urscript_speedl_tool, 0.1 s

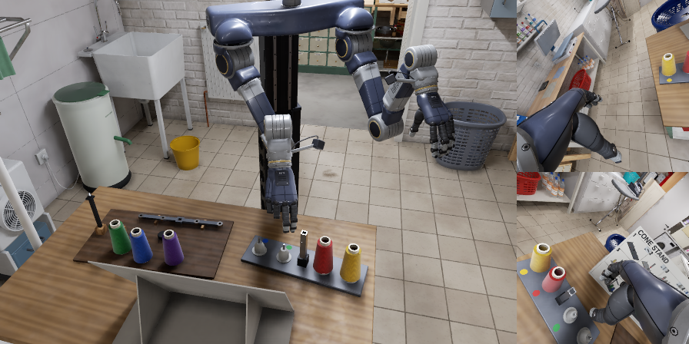R 52 693 783, 0 100 -1, 3 -1 -100, 56, tips 15 11 125, 24 83 126, 6 83 126, -10 40 66, -22 39 60. L 448 592 973, 0 100 0, -26 0 97, 96, tips 15 12 123, 21 -106 124, 4 -106 125, -13 -107 122, -28 -104 102. Base. Camera 1756, -2 57 82, 100 4 0

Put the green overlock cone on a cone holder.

speedl(in_tool([-0.236, -0.039, 0.015, -0.02, 0.02, 0.26]), a=5) # right
rq_move(104) # right
set_thumb([0.000, 0.000, 0.000]) # right
set_index([0.000, 0.000, 0.000]) # right
set_middle([0.000, 0.000, 0.000]) # right
set_ring([0.000, 0.000, 0.000]) # right
set_little([0.000, 0.000, 0.000]) # right
speedl(in_tool([0.000, 0.000, 0.000, 0.00, 0.00, 0.00]), a=5) # left
rq_move(0) # left
set_thumb([0.000, 0.000, 0.000]) # left
set_index([0.000, 0.000, 0.000]) # left
set_middle([0.000, 0.000, 0.000]) # left
set_ring([0.000, 0.000, 0.000]) # left
set_little([0.000, 0.000, 0.000]) # left
set_base([0.000, 0.000, 0.00])
